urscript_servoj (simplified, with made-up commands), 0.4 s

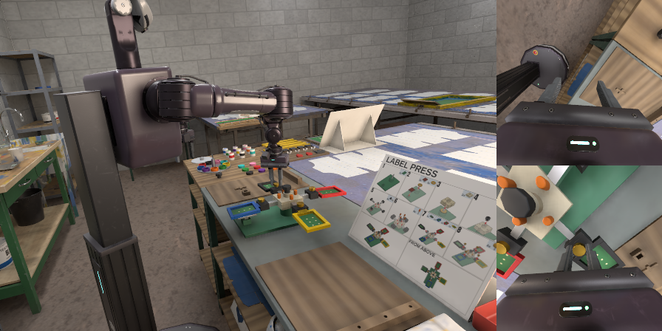R joints 81 19 -100 70 -75 -4 114, 547 -99 108, 1 0 -100, -44 90 0, 24. L joints 124 70 -132 130 -76 2 59, 356 289 211, 0 0 -100, 100 5 0, 70. Torso joints 813. Base. Camera -350 -961 575, 63 72 -29, 73 -67 -9
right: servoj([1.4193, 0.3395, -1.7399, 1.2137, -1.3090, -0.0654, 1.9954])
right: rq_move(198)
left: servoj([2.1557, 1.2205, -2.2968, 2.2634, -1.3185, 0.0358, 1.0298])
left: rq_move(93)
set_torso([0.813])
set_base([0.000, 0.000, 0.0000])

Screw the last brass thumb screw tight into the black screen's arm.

right: servoj([1.3808, 0.3393, -1.6785, 1.1933, -1.3443, -0.1093, 2.5612])
right: rq_move(221)
left: servoj([2.1529, 1.2196, -2.2983, 2.2622, -1.3151, 0.0329, 1.0294])
left: rq_move(92)
set_torso([0.814])
set_base([0.000, 0.000, 0.0003])
